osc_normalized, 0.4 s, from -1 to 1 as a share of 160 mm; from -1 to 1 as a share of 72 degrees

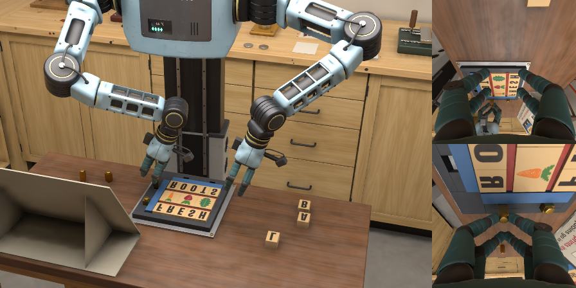R 270 -45 66, -1 -36 -93, 100 -8 2, 9, tips 18 -13 129, 19 12 130, -19 6 130, -19 -4 131. L 350 215 129, -2 -32 -95, 100 -9 1, 45, tips 19 31 131, 19 -31 131, -19 -31 131, -19 31 131. Base. Camera 1584 391 991, -84 -16 -51, -19 98 0

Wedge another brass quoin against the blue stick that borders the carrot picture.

[0.000, -0.003, -0.086, 0.000, 0.000, 0.000, 1.00, 0.000, 0.000, 0.000, 0.000, 0.000, 0.000, 0.000, 0.000, 0.000, 0.000, 0.000, 0.000, 0.000, 0.000, 0.000, 0.000, 0.000, 0.000, 0.18, 0.000, 0.000, 0.000, 0.000, 0.000, 0.000, 0.000, 0.000, 0.000, 0.000, 0.000, 0.000, 0.000, 0.000, 0.000]
